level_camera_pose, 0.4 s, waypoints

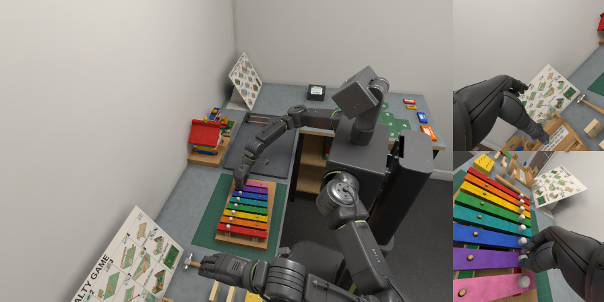R 14 975 869, -1 100 0, -73 -1 -68, 5, tips 12 31 105, 21 48 106, 4 49 105, -8 34 55, -18 33 50. L -52 665 308, -31 94 16, 84 35 -43, 81, tips 13 10 103, 18 -89 104, 3 -90 105, -11 -90 102, -24 -88 86. Base. Camera 1845, -4 66 75, 100 7 0
R503744467499600500427499432005t500500500i500500500m500500500r500500500l500500500 L487666327469594516584535457081t500500500i500500500m500500500r500500500l500500500 B500500500

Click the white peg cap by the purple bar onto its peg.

R504747467504600503427505432000t500502499m501497499
